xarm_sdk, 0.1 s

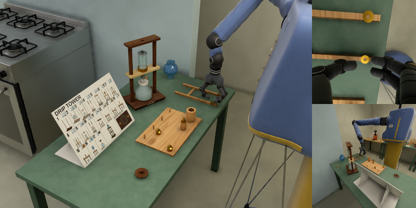R 471 -408 40, -1 0 -100, -100 6 1, 31, tips 0 -28 158, 15 26 160, -15 26 160. Base. Camera 11 1191 1136, 38 -73 -57, -89 -46 0
arm.set_servo_cartesian([471.3, -407.7, 39.7, 179.4, 0.1, -93.2])
arm.set_gripper_position(175)
arm.move_thumb(0.0, -27.9, 158.4)
arm.move_index(15.2, 25.6, 160.0)
arm.move_middle(-15.2, 26.4, 160.0)
base.move(0.0, 0.0, 0.0)

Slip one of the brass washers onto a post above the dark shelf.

arm.set_servo_cartesian([470.5, -408.4, 26.5, 179.5, 0.1, -92.8])
arm.set_gripper_position(177)
arm.move_thumb(0.0, -27.8, 158.2)
arm.move_index(15.2, 25.7, 160.1)
arm.move_middle(-15.2, 26.3, 160.3)
